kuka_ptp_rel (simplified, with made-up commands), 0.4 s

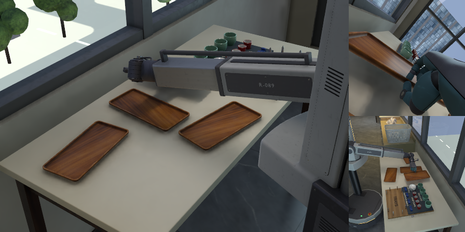R joints -23 76 228 -62 -85 103, 765 104 876, 16 -39 -91, 33 -84 42, 0, tips 17 42 103, 20 56 103, 7 32 71, -8 28 66, -17 31 57. Torso joints 680. Base. Camera -576 891 1755, 71 -43 -56, -53 -85 -2

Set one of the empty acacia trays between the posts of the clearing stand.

PTP_REL {A1 5.35, A2 2.83, A3 -64.8, A4 -1.17, A5 11.03, A6 -8.64}
